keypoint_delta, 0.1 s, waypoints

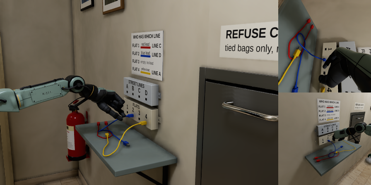R -83 322 1187, 72 69 -11, 23 -9 97, 14, tips 19 33 148, 21 80 150, 8 52 89, -13 48 79. Camera 434, 0 18 98, 100 0 0

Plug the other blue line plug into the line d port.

R504510508485498461502497464t500498500i499500499m501501499r500500500
